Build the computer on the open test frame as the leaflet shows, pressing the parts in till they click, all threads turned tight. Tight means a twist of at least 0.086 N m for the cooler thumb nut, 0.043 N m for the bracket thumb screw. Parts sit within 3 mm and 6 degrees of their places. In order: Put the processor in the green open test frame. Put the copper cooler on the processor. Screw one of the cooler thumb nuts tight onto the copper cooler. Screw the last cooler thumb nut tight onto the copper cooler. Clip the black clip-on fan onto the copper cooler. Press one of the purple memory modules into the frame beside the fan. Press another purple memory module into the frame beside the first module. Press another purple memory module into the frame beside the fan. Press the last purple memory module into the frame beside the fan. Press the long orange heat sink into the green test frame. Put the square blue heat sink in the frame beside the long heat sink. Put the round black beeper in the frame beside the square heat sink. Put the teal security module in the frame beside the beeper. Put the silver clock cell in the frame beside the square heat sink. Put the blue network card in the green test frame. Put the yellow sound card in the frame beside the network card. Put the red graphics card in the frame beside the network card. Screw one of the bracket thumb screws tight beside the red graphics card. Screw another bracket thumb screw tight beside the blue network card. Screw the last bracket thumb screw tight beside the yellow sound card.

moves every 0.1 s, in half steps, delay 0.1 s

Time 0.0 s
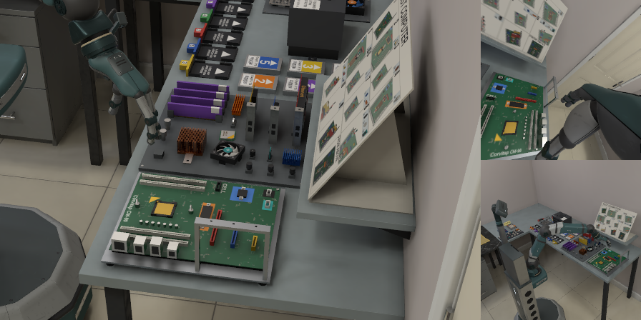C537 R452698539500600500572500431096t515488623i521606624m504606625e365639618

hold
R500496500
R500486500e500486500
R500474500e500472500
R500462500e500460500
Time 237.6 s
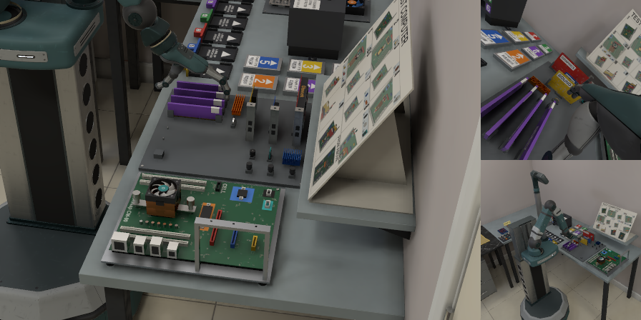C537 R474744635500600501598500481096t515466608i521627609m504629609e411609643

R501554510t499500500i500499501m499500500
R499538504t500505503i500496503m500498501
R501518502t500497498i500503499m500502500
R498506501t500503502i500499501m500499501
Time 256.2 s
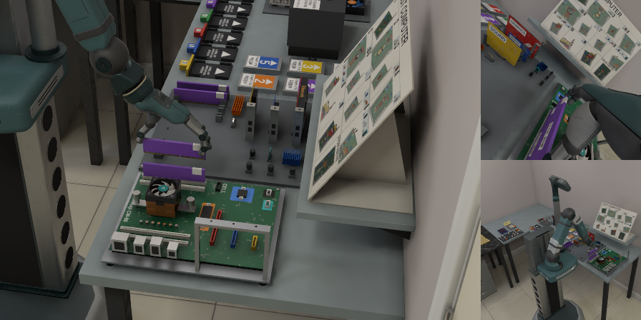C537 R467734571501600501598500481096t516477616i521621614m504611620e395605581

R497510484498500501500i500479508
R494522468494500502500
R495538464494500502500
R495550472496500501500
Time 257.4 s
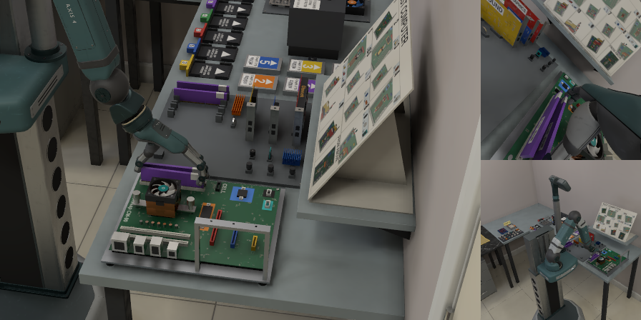C537 R466748565499600497598500480096t516477616i523621615m504611620e405614576

R499510498499500498500
R499514498
R500518500
R500522500
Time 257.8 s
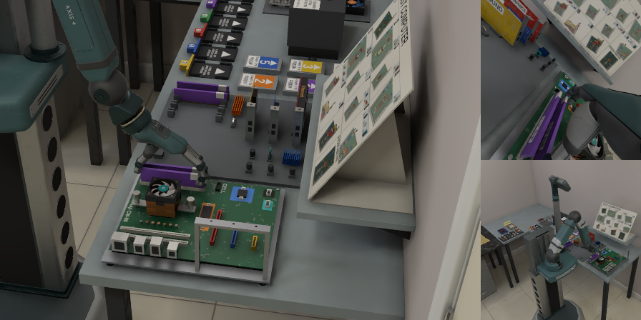C537 R466749564501600497598499480096t516477616i522622614m504611620e406614575

R499526498t500517506i498485506
R499530498
R499530496
hold
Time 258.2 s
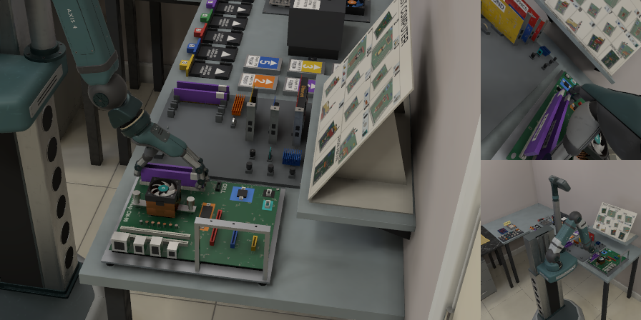C537 R465751565501600497598499480096t516477616i521625612m504611620e407616575

hold
hold
R501526497
R501530497
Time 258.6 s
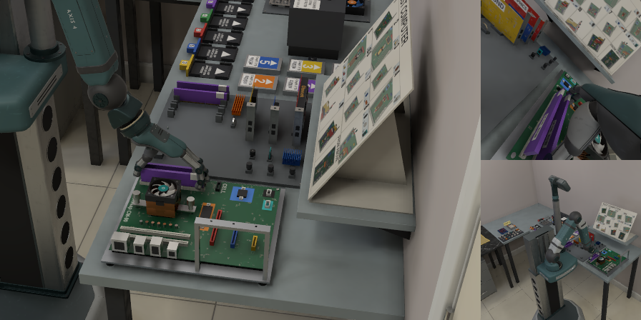C537 R465751564501600497598499480096t515477616i521625612m504611620e408616575

hold
Rt500514506i500484509m500501500
Rt500509504i499487507m500503499
Rt499504502i499490506m500504499
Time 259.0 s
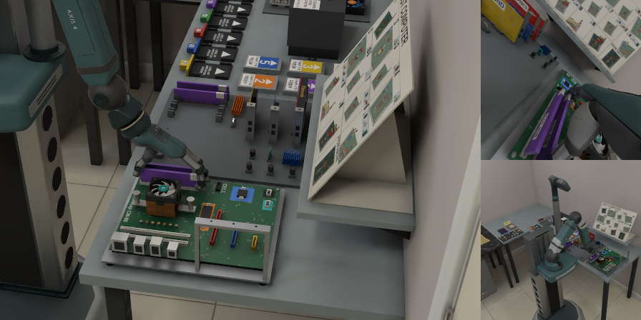C537 R465751564500600497598499480096t516476616i522626612m504612620e408616575

Rt499503502i499492505
R504516499t500501501i500497502m500499501
R504506499t500500499i500500499m500498500
R504502501t498498498i500503497m500501498
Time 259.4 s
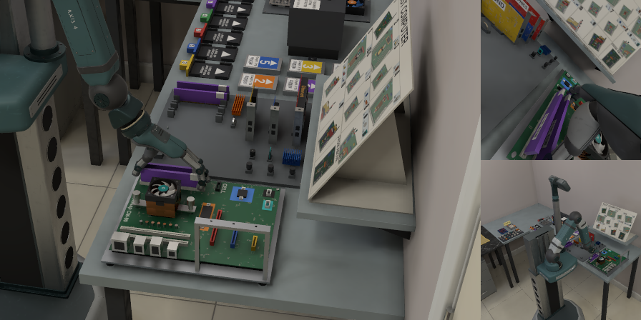C537 R465751564499600497598500480096t516474615i522627611m504614620e407616575

R504498501t498495497i500504496m500504496
Rt499490492i500504496m500511493
R506496498t500491492i500501499m500511494
R502484499500500500500t500496494i500497502
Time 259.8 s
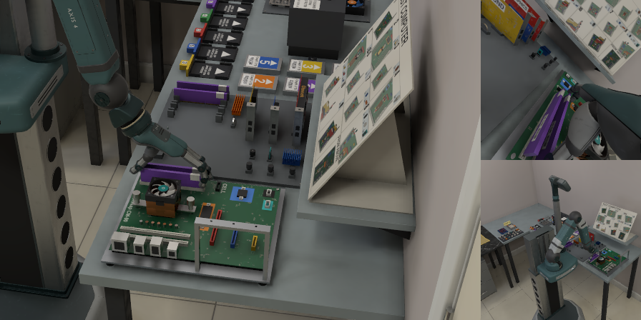C537 R466751565500600497598500480096t515466609i522631606m504621614e407615575

R499468503t501500498m500504498
R490460516502500499500t501501501i500497502
R486460528504500499500t501501502
R486468528
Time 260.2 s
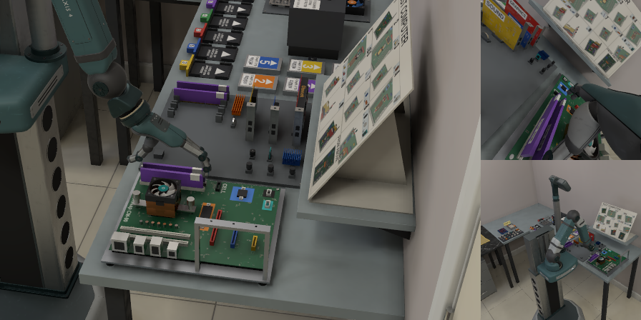C537 R465744566500600498598499480096t515466607i522628609m504627611e403611577

R490480520503500501500
R495490512t500500501
hold
R501500502500500500500
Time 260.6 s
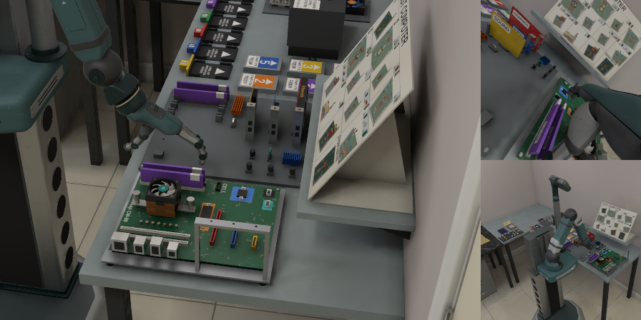C537 R463740570500600500598500481096t515466609i522627609m504627611e398607579

hold
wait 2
B497500500
B490500500
B479500500
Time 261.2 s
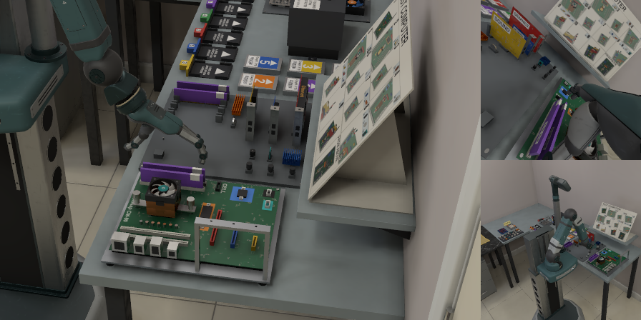C537 R463740571500600500598500481096t515466609i522627609m504627611e398607580

R499500503 B467500500
B456500500
B447500500
B440500500
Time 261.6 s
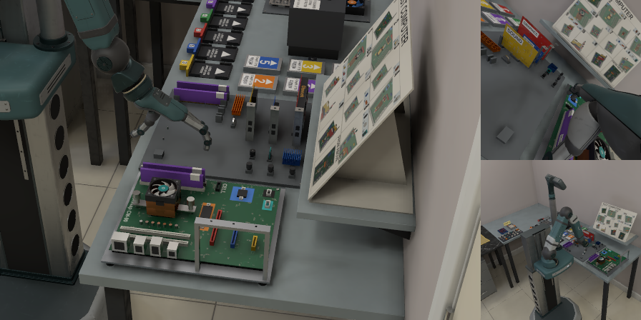C537 R465740585500600500598500481096t515466609i522627609m504627611e400607592

B434500500
B431500500
B430500500
B431500500
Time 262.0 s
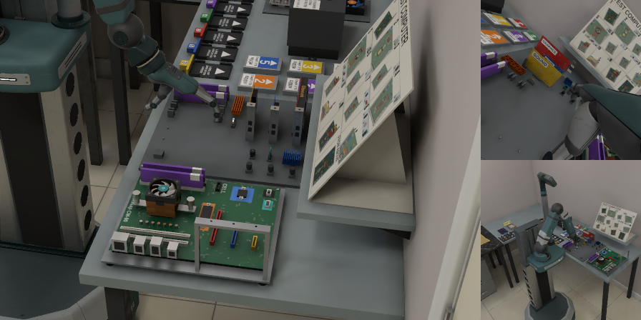C537 R470740612500600500598500481096t515466609i522627609m504627611e405607618

B434500500
B439500500
B446500500
B454500500
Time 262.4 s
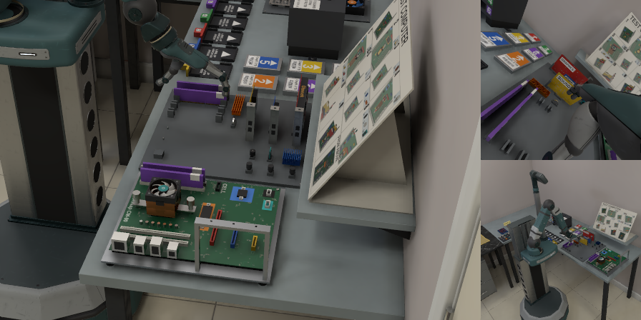C537 R474740639500600500598500481096t515466609i522627609m504627611e409607645

B464500500
B475500500
B487500500
hold
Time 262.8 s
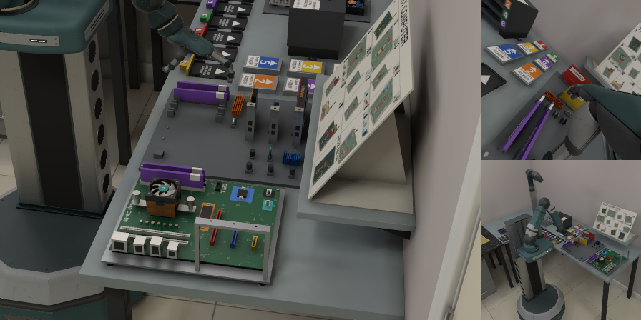C537 R477740652500600500598500481096t515466609i522627609m504627611e412607660

hold
hold
hold
hold
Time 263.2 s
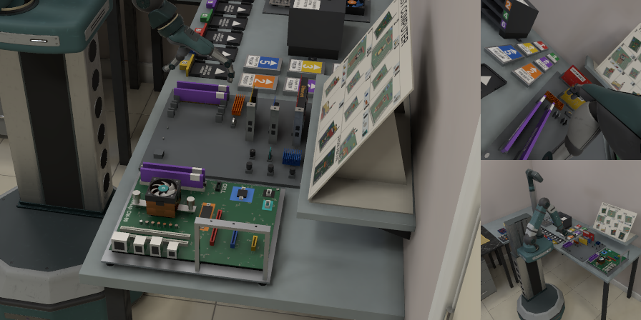C537 R477740652500600500598500481096t515466609i522627609m504627611e412607661

hold
R501520502
R500542506
R500556506502500499500
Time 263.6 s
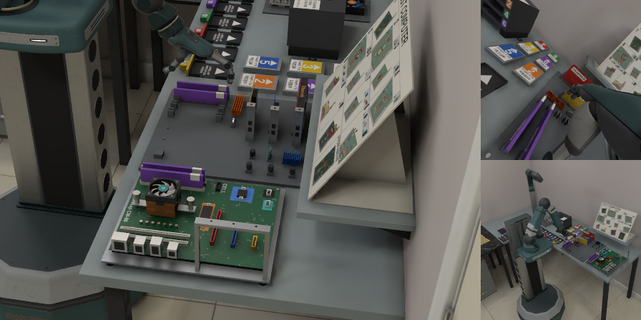C537 R477743652500600500598500481096t515466609i522627609m504627611e413608661

R500554506
R501542502
R500530500
R500516500
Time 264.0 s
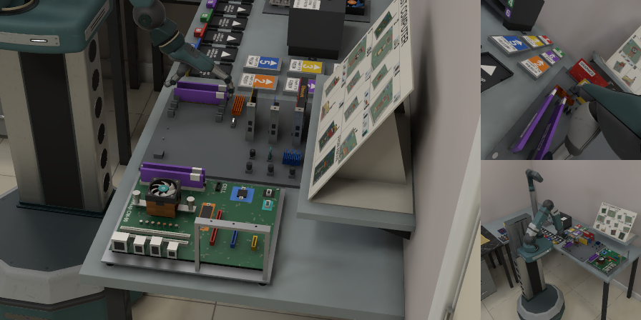C537 R477753653500600501598500481096t515466609i522627609m504627611e422615660

hold
hold
hold
Rt500507506i500488509m500489509
Rt500513509
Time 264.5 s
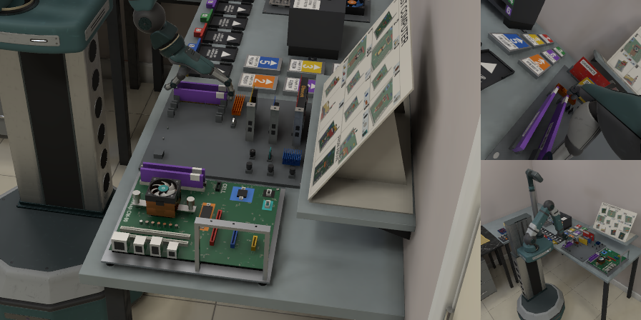C537 R477754653500600501598500481096t515466609i522627610m504627611e423617660

Rt500509507i500496504m500497502
Rt500503501i499500498m500503496
R500504500t500501500i499499499
Rt500503501i499495502m500499500
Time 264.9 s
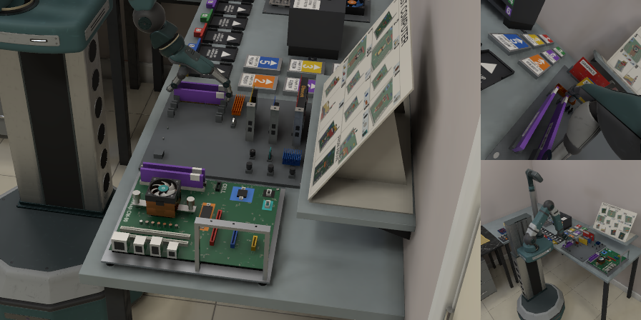C537 R477754653500600501598500481096t515472614i521623613m504621615e423617660

Ri500495503
Rt500504502
Rt500504502i500495503
Rt500505502i500494503
Rt499506503m500499501
Rt499506503i500492504m500498501
Rt499507503i500491504m500497501
Rt499508504i500490505
Rt499509504m500498501
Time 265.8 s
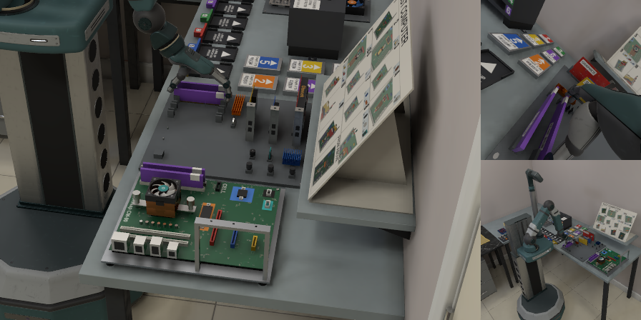C537 R477754653500600501598500480096t515474615i521621614m504617617e423617660

R500496500t499509504i500489505
R500484500t500511505i500488506m500498501
R500474500t500511505i499487506
R499470503t500512505i499486506m500498501
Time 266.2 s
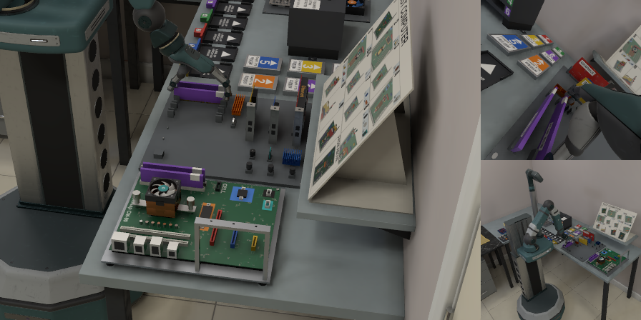C537 R477752653500600501598500480096t515475615i522621615m504615618e422616660

R504460505t500514506i499485506m500498501
R511442509
R517430514502500499500
R519430515504500499500
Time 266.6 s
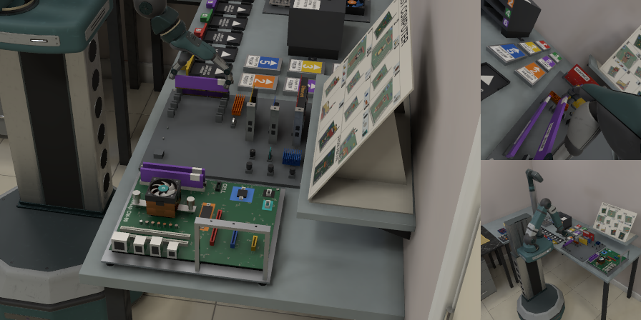C537 R478743654500600501598500481096t514476616i522621615m504613619e416610661

R517442514
R514458510t501512505i499484507
R508474506
hold
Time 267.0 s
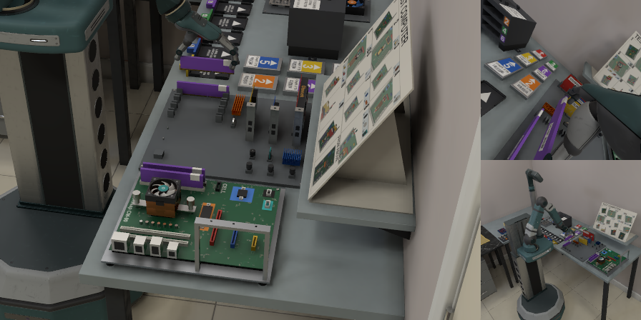C537 R482731657501600503598500481096t515476616i522621615m504613619e407604664

hold
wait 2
Rt501511504i499483506
B504500500
B512500500
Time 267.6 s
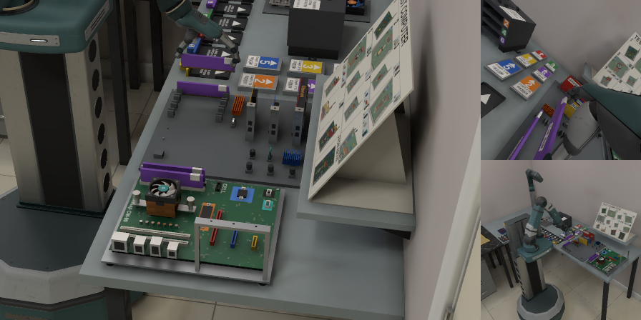C537 R482731657501600503598500481096t515476616i522621615m504613619e407604664

B521500500
B529500500
B537500500
B545500500
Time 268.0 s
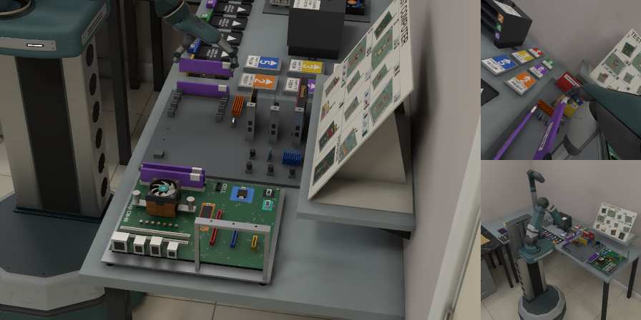C537 R480731648501600503598500481096t516476616i522621615m504613619e405604653

B552500500
B558500499
B563500499
Rt500509504i499482507 B567500500
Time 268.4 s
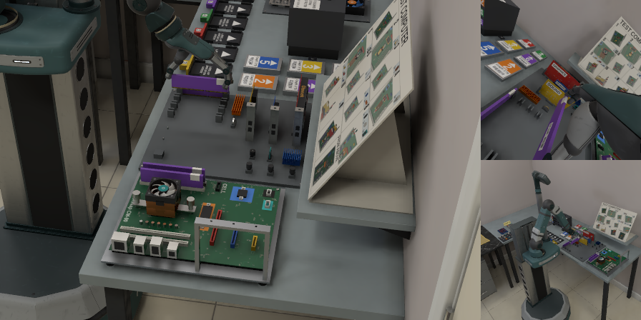C537 R477731629501600503598500481096t516476616i522621615m504613619e402604636

B570500500
B573500500
Ri498481507 B575500499
B574500500
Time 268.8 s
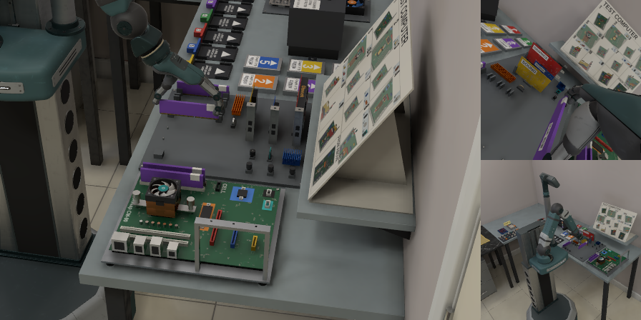C537 R472731597501600503598500481096t516476616i522621615m504613619e396604600

B574500500
B572500500
B569500499
B565500499
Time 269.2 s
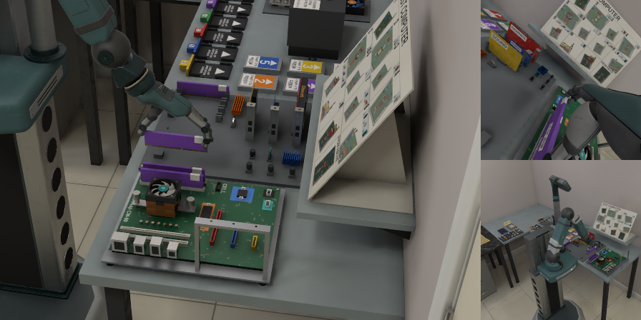C537 R467731570501600503598500481096t516475616i521621615m504613619e392604578

B560500500
B555500500
Rt499509503i500480507 B548500500
B542500500
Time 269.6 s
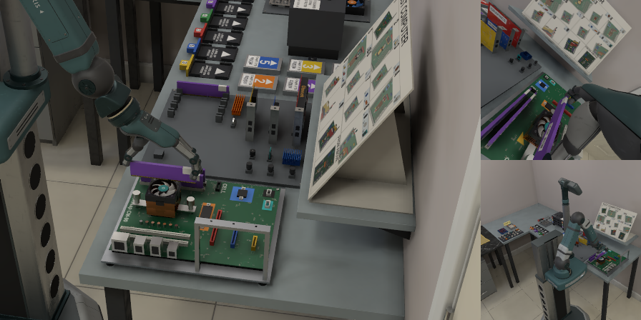C537 R463731545501600503598500481096t516475616i521621615m504613619e388604553

B534500500
B525500500
B516500500
B508500500
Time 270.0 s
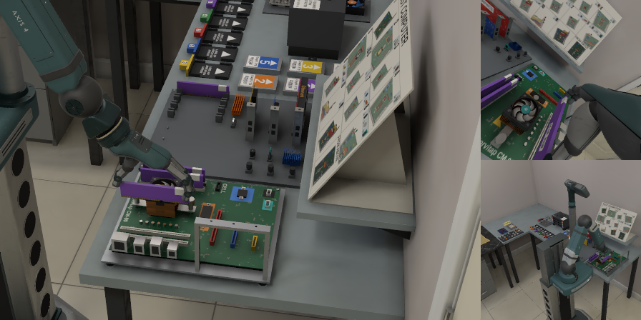C537 R460731530501600503598500481096t515476616i522620615m504613619e385604537

hold
hold
R499518498
R501538496t501509503i498481507
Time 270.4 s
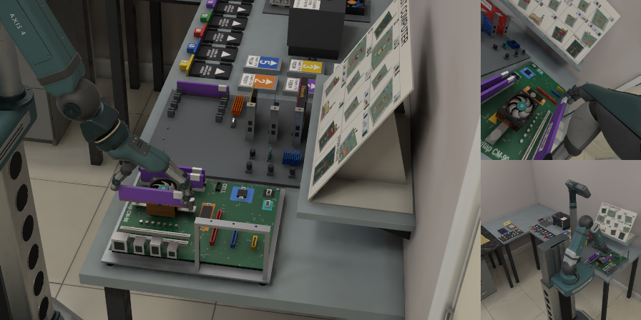C537 R460731529501600503598500481096t515476616i522620615m504613619e385604536

R500556494499502498500
R500562494
R498556494
R501542496
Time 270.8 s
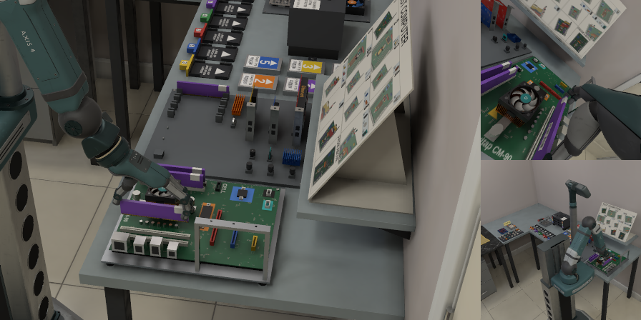C537 R460741528502600503598499480096t516477616i522621615m504613619e393609535

R499526498
R500514500
R498508501
R500502500
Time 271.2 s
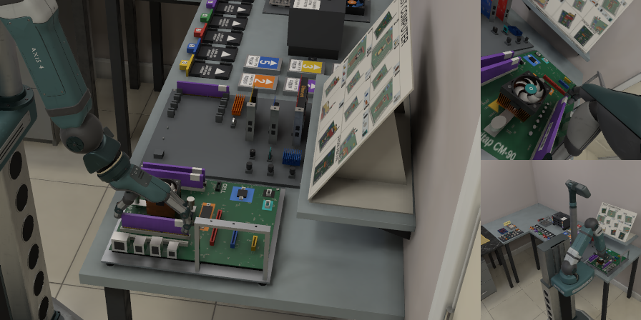C537 R460748527502600502598499480096t516477616i522621615m504613619e398614534

hold
hold
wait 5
R501506497t499508504i499480508
R501510497499500498500
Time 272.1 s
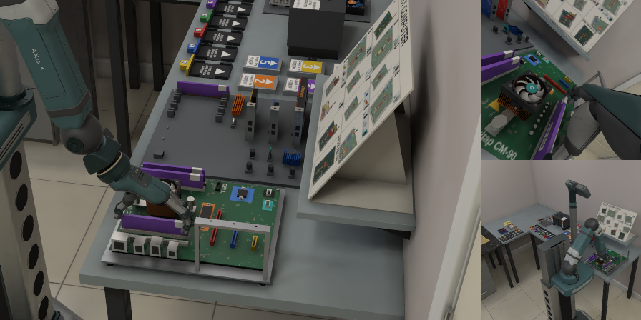C537 R460748527502600502598499480096t516477616i522621615m504613619e399614534

R499514498
R499518498
R499522498
R499526498t500517506i499487505
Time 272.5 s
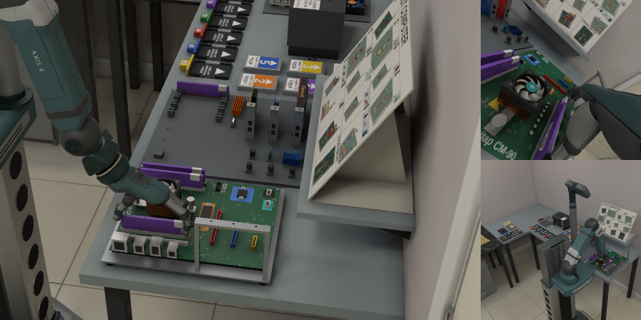C537 R460749527503600502598497480096t516475616i522621615m504613619e399615533

R499530498
R501530497
R503524497
hold
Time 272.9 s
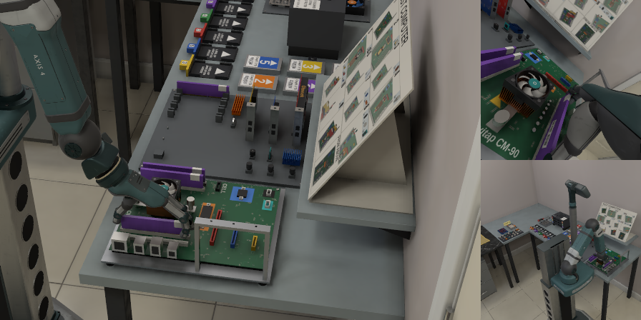C537 R459751527503600502598498480096t515476616i522625612m504613619e401616533

hold
R503526497
R503530497
hold
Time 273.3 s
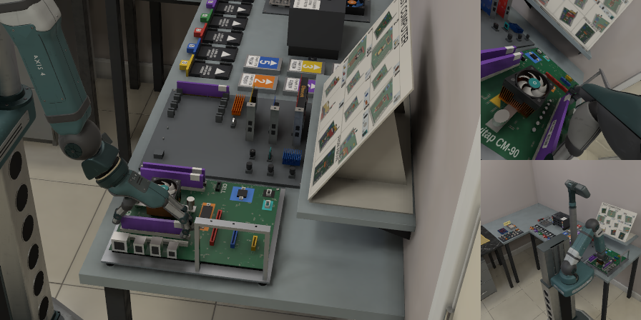C537 R459751527503600502598498480096t514476615i521625612m504613619e401616533

Rt501511505i500487507m500501499
Rt501507503i500490506m500503499
Rt501504503i500491506m500504499
R504530499
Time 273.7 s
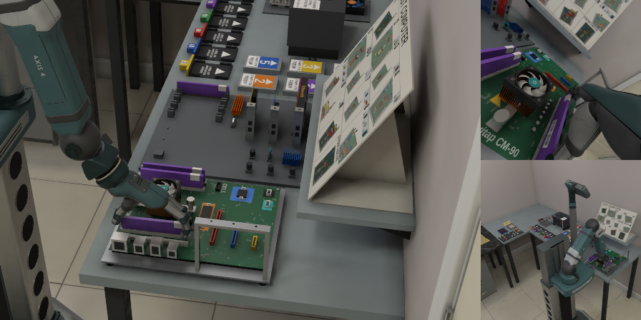C537 R459751527502600502598498479096t514475615i521626611m504615618e401616533

R504534499
R503538497
hold
R503538497
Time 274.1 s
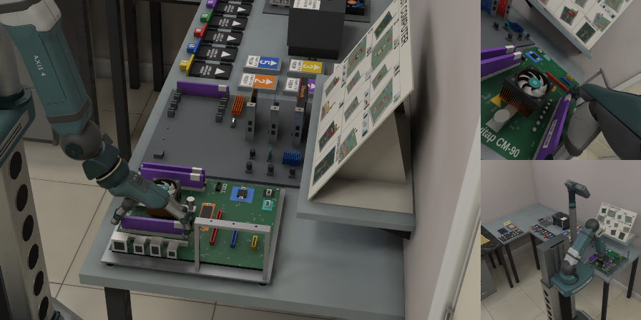C537 R459751527502600502598499480096t513474615i521627611m504617618e401616533

hold
hold
R504524499
R504510499
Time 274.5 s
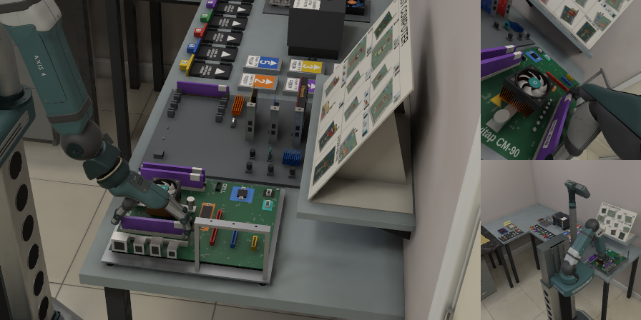C537 R459751527501600502598499480096t513474615i521627611m504617618e401616533

R504504499
R504500499
R504500499
hold
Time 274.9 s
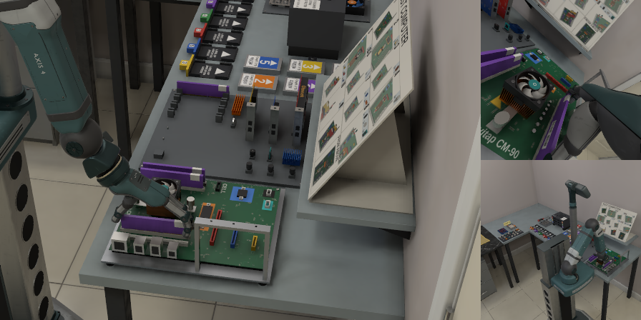C537 R460750527502600502598499480096t515473615i522625612m504617618e400616533

hold
R501508497
R501512497
R501516497
R502520499
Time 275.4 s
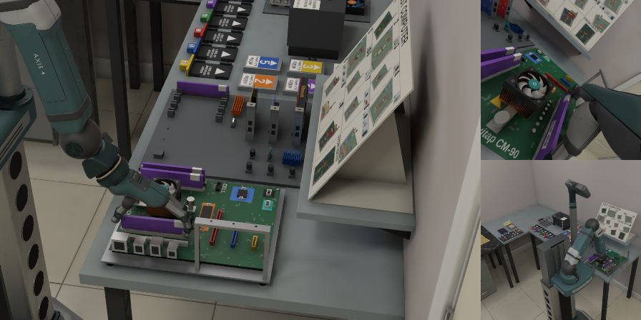C537 R459751527502600502598498480096t515473615i522625612m504617618e400616533

R500524500
R500528500
R501528497
R501528497
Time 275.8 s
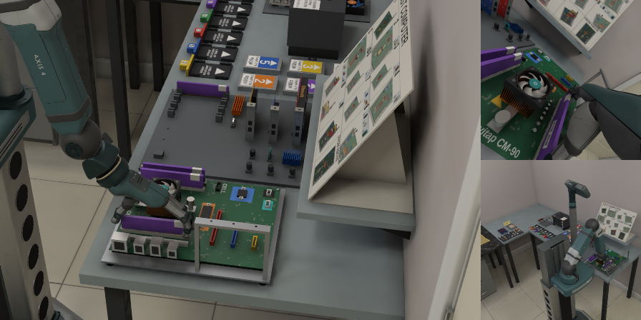C537 R459751527502600502598498480096t514473615i522627611m504617618e401616533

hold
hold
R499534498
R499538498
